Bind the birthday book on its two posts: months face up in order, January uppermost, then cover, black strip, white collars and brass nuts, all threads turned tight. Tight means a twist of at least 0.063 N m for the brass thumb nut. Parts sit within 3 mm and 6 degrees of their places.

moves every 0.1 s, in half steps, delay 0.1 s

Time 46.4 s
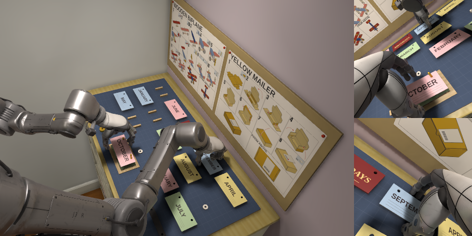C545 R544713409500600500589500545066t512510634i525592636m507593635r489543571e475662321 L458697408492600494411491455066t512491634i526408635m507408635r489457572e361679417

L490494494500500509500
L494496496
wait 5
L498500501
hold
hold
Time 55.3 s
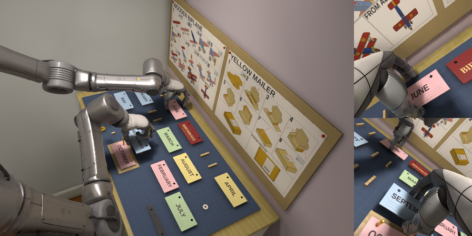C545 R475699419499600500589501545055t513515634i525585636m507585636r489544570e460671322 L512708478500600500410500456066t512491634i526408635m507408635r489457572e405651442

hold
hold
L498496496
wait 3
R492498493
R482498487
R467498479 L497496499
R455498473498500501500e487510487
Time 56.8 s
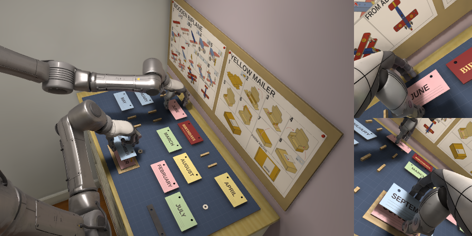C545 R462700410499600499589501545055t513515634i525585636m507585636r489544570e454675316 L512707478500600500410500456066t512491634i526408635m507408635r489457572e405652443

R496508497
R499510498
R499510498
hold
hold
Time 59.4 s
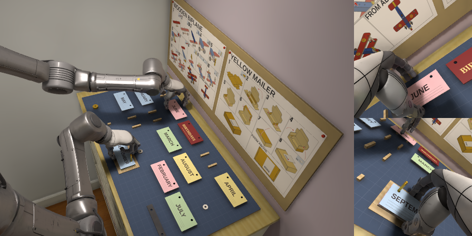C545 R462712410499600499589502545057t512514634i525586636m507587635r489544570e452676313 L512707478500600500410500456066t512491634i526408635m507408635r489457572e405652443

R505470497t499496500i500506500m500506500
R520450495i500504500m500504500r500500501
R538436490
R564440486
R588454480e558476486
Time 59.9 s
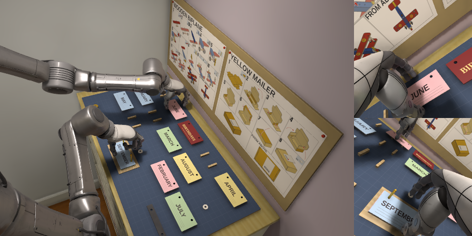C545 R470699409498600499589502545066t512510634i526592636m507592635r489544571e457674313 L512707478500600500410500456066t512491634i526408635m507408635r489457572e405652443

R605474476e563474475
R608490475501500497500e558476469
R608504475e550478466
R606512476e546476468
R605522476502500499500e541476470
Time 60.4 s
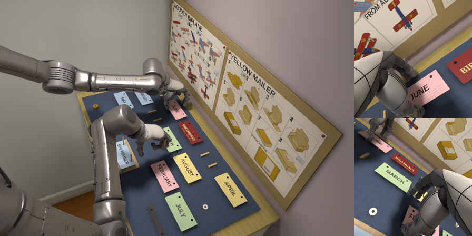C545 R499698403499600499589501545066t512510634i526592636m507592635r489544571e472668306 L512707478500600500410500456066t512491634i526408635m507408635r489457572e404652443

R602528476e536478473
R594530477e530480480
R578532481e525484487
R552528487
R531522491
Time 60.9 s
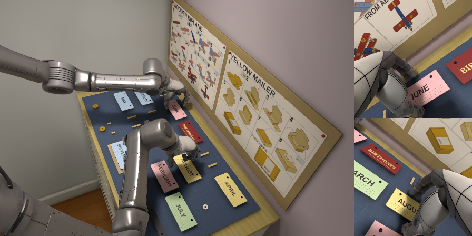C545 R520705399499600499589501545066t512510634i526592636m507592635r489544571e479663300 L512707478500600500410500456066t512491634i526408635m507408635r489457572e404652443

R512512496
hold
hold
hold
hold
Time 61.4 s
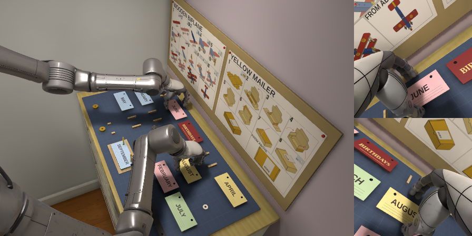C545 R523708398499600500589501545066t512510634i526592636m507592635r489544571e479663300 L512707478500600500410500456066t512491634i526408635m507408635r489457572e404652443

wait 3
R498506501
R498514501501502497500
R497518499
R497518499500500500500
R497514499
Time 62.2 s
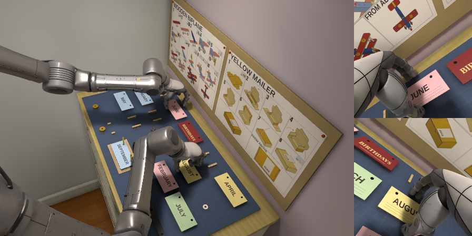C545 R523711399500600500590500545066t512510634i526592636m507592635r489544571e478664301 L512707478500600500410500456066t512491634i526408635m507408635r489457572e404652443

R497508499
hold
hold
hold
Rt500503500i500497500m500496500
Rt501504500i500495500m500495500
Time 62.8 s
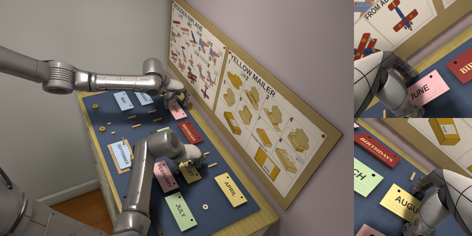C545 R523713399500600500589500545065t512510634i525591636m507591635r489544571e478665301 L512707478500600500410500456066t512491634i526408635m507408635r489457572e404652443

hold
Rt500501500i500499500m500499500
Rt500503500i500499500m500498500r500500498
Ri500499500r500500497
R497492499i500498500r500500497
R494480501t500500499i500499500m500499500r500499502
R481466507m500501500
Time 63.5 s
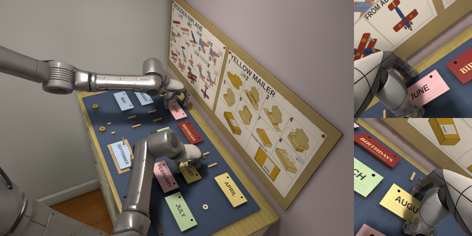C545 R523712399500600500589500545056t513515634i525587636m507587635r489544568e478664301 L512707478500600500410500456066t512491634i526408635m507408635r489457572e404652443

R463454516m500501500r500500503
R439450526e496502527
R420456536e487506536
R408464540t500500501m500499500e478510545
R403472542e470512551
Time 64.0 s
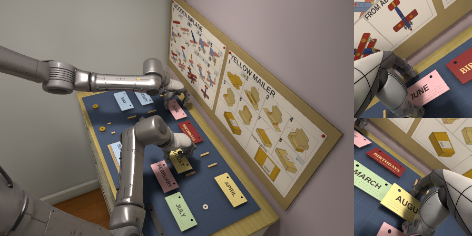C545 R509701405500600500589500545057t513514633i525587636m507587635r489544572e474666307 L512707478500600500410500456066t512491634i526408635m507408635r489457572e404652443

R401480543e466514553
R401486543t500501500e463512555
R408492540
R417498535
R435506526
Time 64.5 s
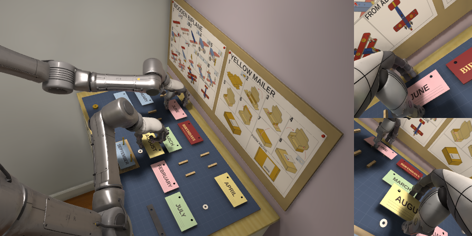C545 R484697416500600500589500545056t513514634i525586636m507587635r489544572e464670319 L512707478500600500410500456066t512491634i526408635m507408635r489457572e405651442

R457510517499498503500
R478508509
R492504502
hold
hold
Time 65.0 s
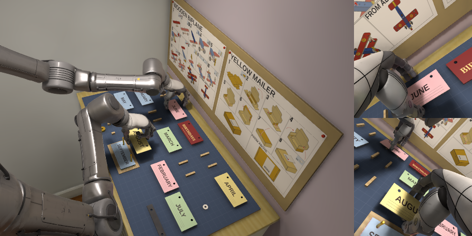C545 R476699419499600500589501545056t513514634i525586636m507587635r489544572e460671322 L512707478500600500410500456066t512491634i526408635m507408635r489457572e405651442

hold
Rt500501499
hold
R500498496
Rt500501500
hold
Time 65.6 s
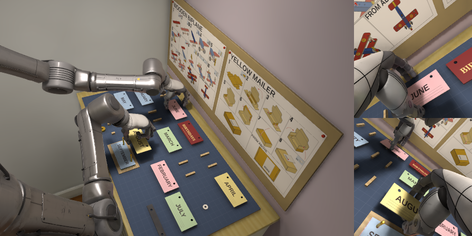C545 R476699419499600500589501545056t513515633i525587636m507587635r489544572e460671322 L512707478500600500410500456066t512491634i526408635m507408635r489457572e405651442

hold
R492498493
R481498489499500498500
R466498481498500496500e492506493
R453498474498500496500t500501501e486510489
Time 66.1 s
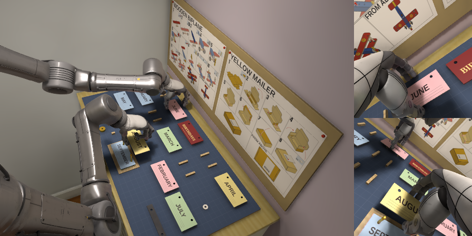C545 R472699417500600499589500545056t513515634i525587636m507587635r489544572e459672321 L512707478500600500410500456066t512491634i526408635m507408635r489457572e404651443

R449500470498500496500e479512486
R449502470498500496500e478512487
R462504479498500496500
R478508487
R490508494
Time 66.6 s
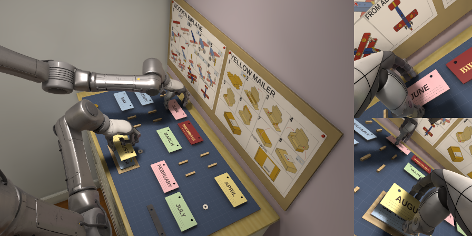C545 R462700411504600498589498545056t513515635i525587636m507587635r489544572e454675317 L512707478500600500410500456066t512491634i526408635m507408635r489457572e405651442

R496506497
R499508498
R498510496t500501499
R498506496
hold
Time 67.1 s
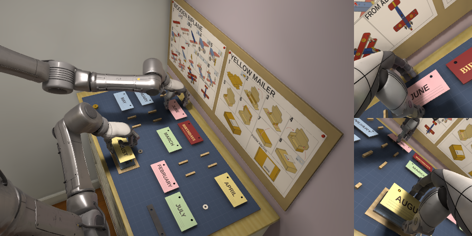C545 R461702411503600498589498545056t513515634i525587636m507587635r489544572e453675316 L512707478500600500410500456066t512491634i526408635m507408635r489457572e405651442

hold
R499504498498500501500
R500512500
R500520500498502501500
R499526498
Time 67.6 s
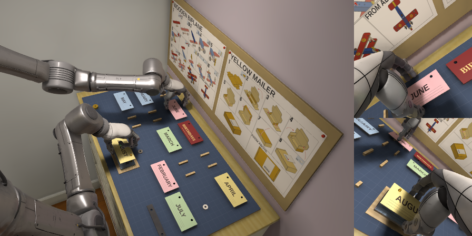C545 R461705411503600496589499545056t513515634i525587636m507587635r489544572e453675316 L512707478500600500410500456066t512491634i526408635m507408635r489457572e405651442

R498528496500500500500
R498526496
R499518498
R499508498
R499502498t500501501
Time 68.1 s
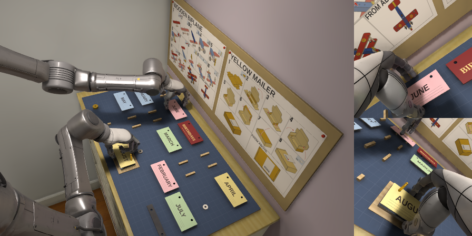C545 R461711411503600496589499545056t513515634i525587636m507587635r489544572e452676315 L512707478500600500410500456066t512491634i526408635m507408635r489457572e405651442

R499500498
hold
Rt500501500
Rt500499500i500502500m500502500
Rt499495500i500505500m500505500
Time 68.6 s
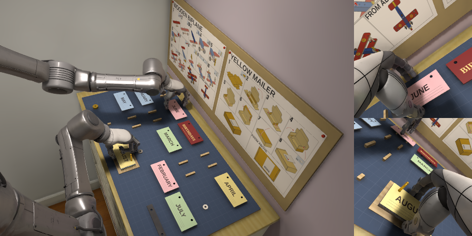C545 R461711411503600496589499545057t513514635i526588636m507588635r489544572e452676315 L512707478500600500410500456066t512491634i526408635m507408635r489457572e405651442

Rt499494499i500505500m500505500
Rt499496499
hold
hold
R499496498e509496504
R502486495
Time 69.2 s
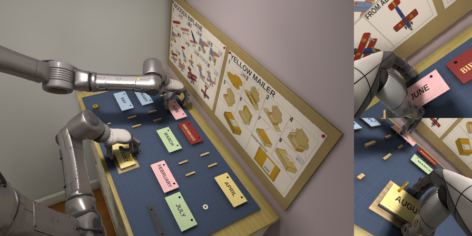C545 R461711411503600496589499545066t512509634i526592636m507592635r489544572e452676315 L512707478500600500410500456066t512491634i526408635m507408635r489457572e405651442

R510476488
R526468471
R543466452
R559470435501500502500e541492439
R570478425e545488426
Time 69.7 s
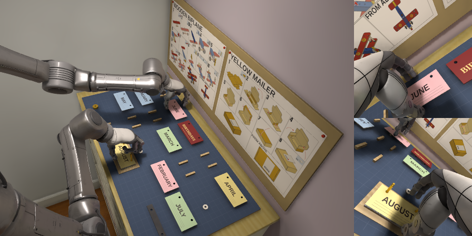C545 R470704402502600497589500545066t512509634i526592636m507592635r489544572e458675306 L512707478500600500410500456066t512491634i526408635m507408635r489457572e405651442

R574486420503500501500e542486418
R576492419e537482414
R574494420e534478416
R574498420e530474418
R575502422e527470417
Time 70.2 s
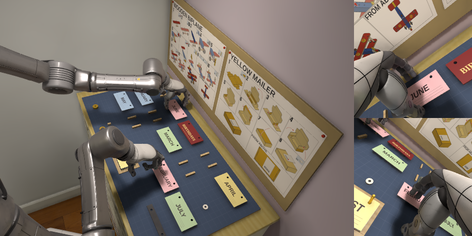C545 R488702383501600498589500545066t512509634i526592636m507592635r489544572e468670283 L512707478500600500410500456066t512491634i526408635m507408635r489457572e405652443

R575506422503502501500e523466417
R573506423e519464419
R572510421e518462424
R565512429500500500500
R554514439 L497498499
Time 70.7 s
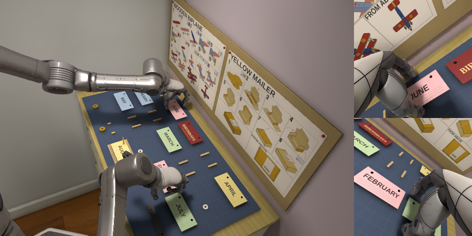C545 R509704363501600499590500544066t512509634i526592636m507592635r489544572e473660262 L512707478500600500410500456066t512491634i526408635m507408635r489457572e405651442

R539514458502500499500
R523514475
R508508489
hold
hold
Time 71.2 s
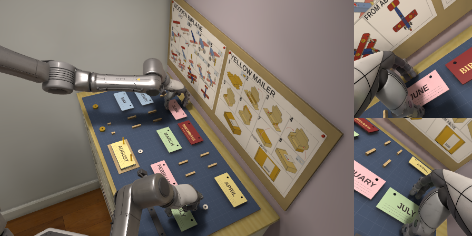C545 R517708355500600500589500545066t512509634i526592636m507592635r489544572e472658257 L512707478500600500410500456066t512491634i526408635m507408635r489457572e405651442

hold
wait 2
R496496502
hold
R496498502
hold
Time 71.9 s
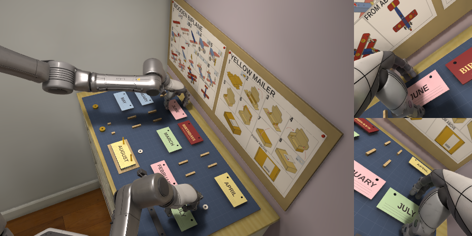C545 R517708355500600500590500545066t512509634i526592636m507592635r489544572e472658257 L512707478500600500410500456066t512491634i526408635m507408635r489457572e405651442

hold
R498506501
R498516501
R498520501
R496518500
R496512500
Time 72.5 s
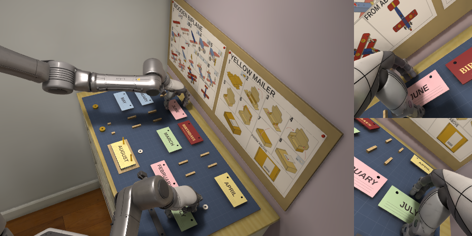C545 R517711355500600500590500545066t512509634i526592636m507592635r489544572e471659258 L512707478500600500410500456066t512491634i526408635m507408635r489457572e405651442

R497506499
R498502501500500500500
hold
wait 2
Rt501505500i500497500m500496500
Ri500496500m500495500
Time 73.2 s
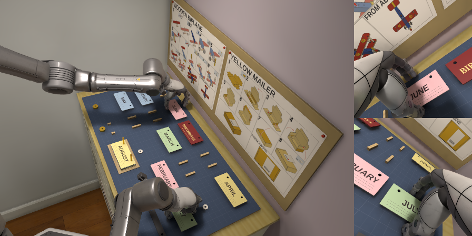C545 R517713355500600500590500545066t512510634i526592636m507592635r489544572e471659258 L512707478500600500410500456066t512491634i526408635m507408635r489457572e405651442

Ri500496500
Rt500504500i500499500r500500499
Rt500501500i500499500r500500499
Rt500503500i500498500m500498500
R496490502r500500498
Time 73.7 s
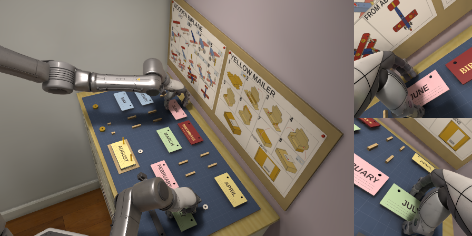C545 R517713355500600500590500545056t513515634i525588636m507587635r489544571e471659258 L512707478500600500410500456066t512491634i526408635m507408635r489457572e405651442

R495478503t500503500i500498500m500497500r500500497
R484466517e518496513
R469454536t500502500
R455450556m500499500
R441454574t500501500
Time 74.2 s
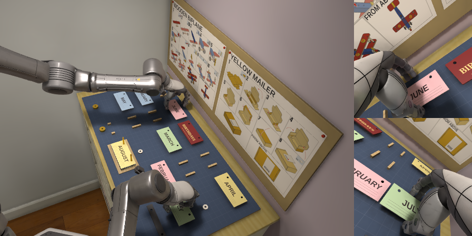C545 R512705360500600500590499545055t513515634i526586636m507586636r489544568e473661263 L512707477500600500410500456066t512491634i526408635m507408635r489457572e405652443

R433464585r500500501
R432472588e501528596
R430480589e498522597
R430486589499498503500t500501500r500500501e490522599
R432492583e485520595
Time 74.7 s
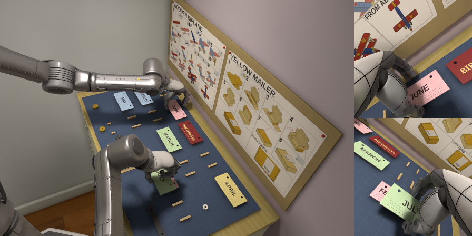C545 R495697383500600500590500545055t513515634i526586636m507586636r489544569e471668288 L512707478500600500410500456066t512491634i526408635m507408635r489457572e405651442

R438498576e482516585
R452504560e483512564
R468510539e487506540
R484510517
R494502505
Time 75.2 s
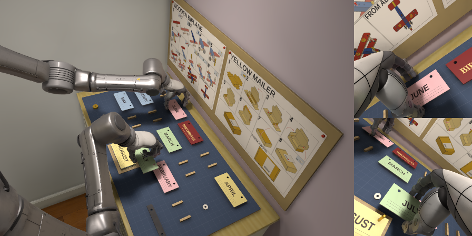C545 R482699399499600499589501545055t513515634i526586636m507586636r489544569e467671302 L512707478500600500410500456066t512491634i526408635m507408635r489457572e405651442

hold
hold
hold
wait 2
R500500496
hold
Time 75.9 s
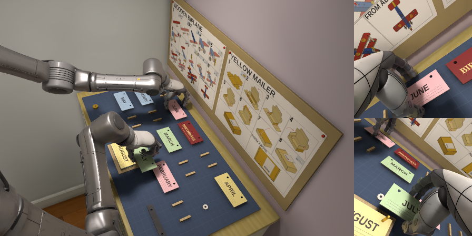C545 R482699399499600500589501545055t513515634i526586636m507586636r489544569e467671302 L512707478500600500410500456066t512491634i526408635m507408635r489457572e405651442

hold
hold
R487498506 L497506499
R473498513 L499514498499498498500
R453498526 L499518498
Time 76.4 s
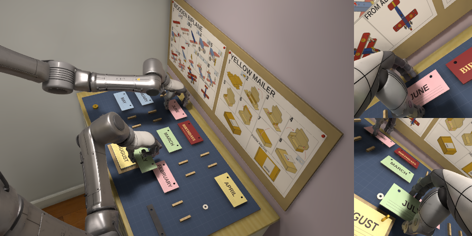C545 R481699400499600500589501545055t513515634i526586636m507586636r489544569e465672303 L512709478500600500410500455066t512491634i526408635m507408635r489457572e405652442

R435500535 L497518499
R427500541499500498500e469508554 L496512497
R429502540e471506553 L496506497
R446504530e477504539
R466506517 L499500498
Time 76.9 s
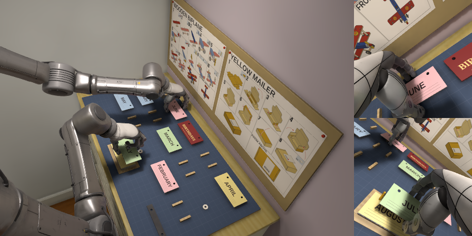C545 R463700410500600499589500545055t513515634i526586636m507586636r489544569e457674315 L512712478500600500411500455066t512491634i526408635m507408635r489457572e405652441

R485508505
R496508500
R499508498
R499508498
R499506498
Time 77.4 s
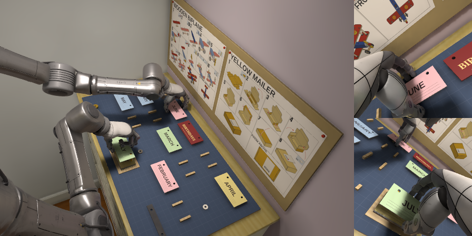C545 R461702411500600499589501545055t513515634i526586636m507586636r489544569e456674316 L512713478500600500411500455066t512491634i526408635m507408635r489457572e405652441

hold
hold
hold
R498504496
R498510496
R501518497
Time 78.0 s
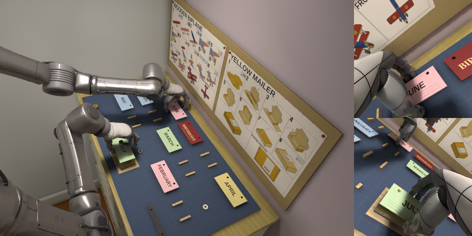C545 R461704411500600499589501545055t513515634i526586636m507586636r489544569e455675315 L512713478500600500411500455066t512491634i526408635m507408635r489457572e405652441

R499524498
R499526498
R498524496
R498516496
R499508498
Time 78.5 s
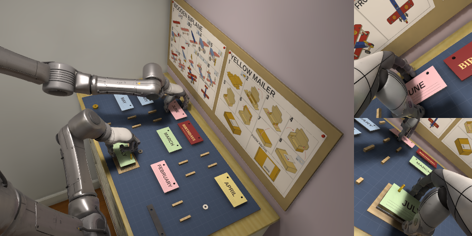C545 R462710410500600499589501545055t513515634i526586636m507586636r489544569e454675313 L512713478500600500411500455066t512491634i526408635m507408635r489457572e405652441

hold
R499500498
hold
hold
Rt500501500 Lt500497500i500504500m500504500
Rt500499500m500499500 Lt501496500i500505500m500505500
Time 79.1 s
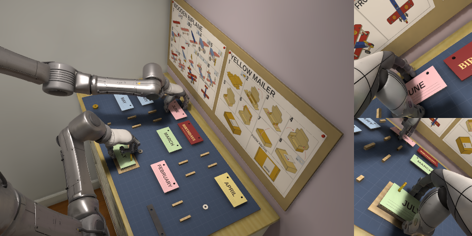C545 R462711410500600499589500545055t513515634i526586636m507586636r489544569e454676313 L512713478500600500411500455065t512490634i526409635m507409635r489457572e405652441

Ri500501500m500501500 Lm500505500
Rt500499500 Lt501496500
Rt500499500i500502500m500502500 Li500502500m500502500r500500499
Rt500498500i500502500m500502500 Lt500500499i500501500m500501500r500500499
Rt499495500i500505500m500506500 Lt500499500
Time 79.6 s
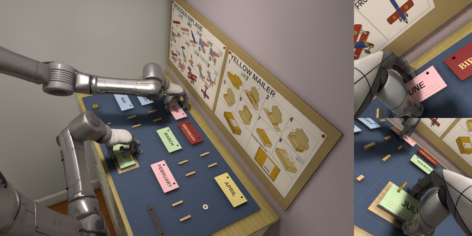C545 R462711410500600499589500545059t512513634i526588636m507588636r489544569e454676313 L512713478500600500411500455056t513486634i526414635m507414635r489457571e405652441

Rt499496500m500505500r500500501 Lt500497500i500501500m500502500r500500499
Rt500498500 Lt500496500i500502500r500499497
Rr500500501
R499492498r500500501 L496490497
R501480497e512494505 L495478494t500499500
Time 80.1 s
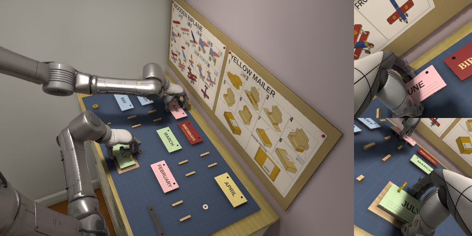C545 R462710410500600499589501545066t512510634i526592636m507593636r489544571e454675313 L512712478500600500411500455053t513484634i526415635m507414636r489456568e405652441

R511464495e521492505 L483468484
R528448488e528490502 L466458468r500501501
R552444478e537486493 L447456453
R575448471e546480481 L432458440
R590460466e553478471 L424466429t500499500r500500501
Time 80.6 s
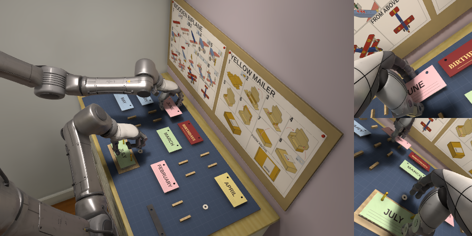C545 R472698407500600499589501545066t512510634i526592636m507593636r489544571e462672311 L502702469501600500411501455054t513485634i526415635m507415636r489457569e392660441

R596472463e554478464 L421474428
R598482464e550476461 L420482426
R600488463e547474461 L420486426499502503500
R600494463e544474458 L418490425
R600498463e542474459 L418494425
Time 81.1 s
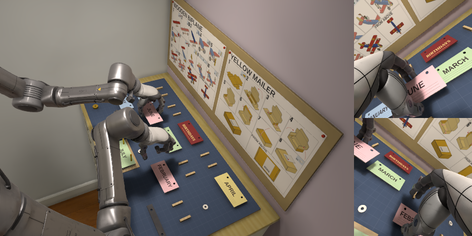C545 R499694398499600499589501545066t512510634i526592636m507593636r489544571e475666301 L481697450501600500411501455054t513485634i526415635m507415636r489456569e373671435

R600502463e539472462 L422498430
R600504463e536472464 L430502437
R600508463502502499500e533472468 L445508449
R598510464e530474471 L462512465
R598514464e528474475 L479510481t500499500
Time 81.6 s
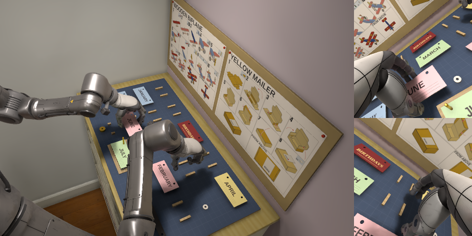C545 R526696389499600499589501545066t512510634i526592636m507593636r489544571e485659292 L466698435501600500411501455054t513485634i526415635m507415636r489456569e360677427

R598516464e526474480 L492506493
R597518465e524474486
R597522465501500497500e523476493
R588524467e520480499
R577526470e516484505
